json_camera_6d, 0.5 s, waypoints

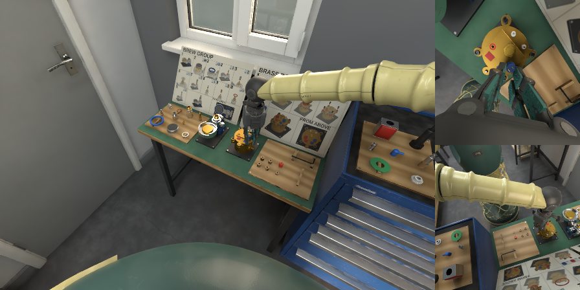R 136 -31 865, 0 67 74, 100 0 0, 17. Camera 1472, 0 -67 -74
{"arm": {"position": [0.136, -0.031, 0.865], "rotation": [-0.006, -0.739, 0.674, 1.000, -0.005, 0.003], "gripper": 0.017}}

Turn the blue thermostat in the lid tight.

{"arm": {"position": [0.138, -0.032, 0.865], "rotation": [-0.071, -0.735, 0.674, 0.997, -0.054, 0.046], "gripper": 0.032}}
